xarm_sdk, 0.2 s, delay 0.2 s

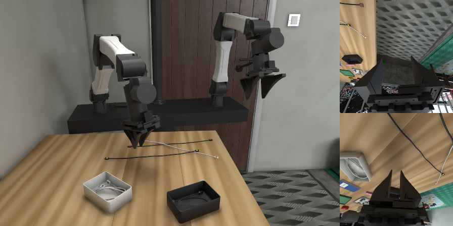R 501 -135 891, 17 14 -98, -57 82 2, 22. L 399 320 1002, 37 2 -93, -24 97 -7, 75. Camera 1192 -144 1249, -93 16 -34, 17 99 0
right.set_servo_cartesian([500.9, -134.9, 891.3, 178.7, 12.5, -145.9])
right.set_gripper_position(247)
left.set_servo_cartesian([398.6, 320.3, 1001.7, -175.4, 21.3, -164.7])
left.set_gripper_position(850)

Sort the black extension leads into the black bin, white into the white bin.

right.set_servo_cartesian([459.2, -151.6, 869.2, 181.7, 4.5, -113.5])
left.set_servo_cartesian([398.6, 320.1, 1001.7, -175.4, 21.3, -164.7])
